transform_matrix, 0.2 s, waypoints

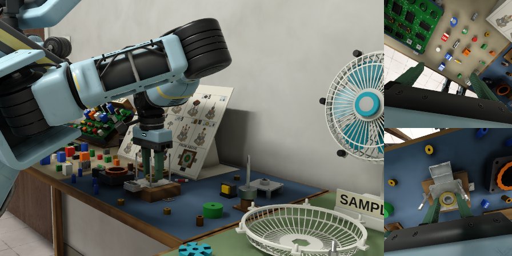R 433 -145 56, 3 0 -100, -1 100 0, 39. L 402 333 171, 0 0 -100, 35 -94 0, 110. Base. Camera -241 -1059 371, 65 74 -17, 75 -66 1
right matrix: -0.999 -0.010 0.031 0.433 -0.010 1.000 -0.003 -0.145 -0.031 -0.003 -1.000 0.056; gripper: 0.039
left matrix: 0.938 0.346 0.000 0.402 0.346 -0.938 0.005 0.333 0.002 -0.004 -1.000 0.171; gripper: 0.110
base: 0.000 0.000 0.000

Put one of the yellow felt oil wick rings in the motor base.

right matrix: -1.000 -0.009 0.007 0.433 -0.009 1.000 -0.003 -0.145 -0.007 -0.003 -1.000 0.055; gripper: 0.038
left matrix: 0.938 0.346 0.000 0.402 0.346 -0.938 0.005 0.333 0.001 -0.004 -1.000 0.171
